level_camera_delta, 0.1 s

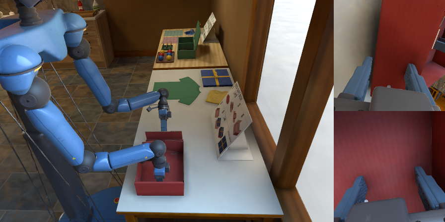R -86 960 785, 0 100 0, -5 0 -100, 80. L -72 894 1101, -1 75 -67, -5 -66 -75, 56. Base. Camera 974, -3 56 83, 100 6 0

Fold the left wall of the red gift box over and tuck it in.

R498510499500500501501 L501493483499500498505 B500500500
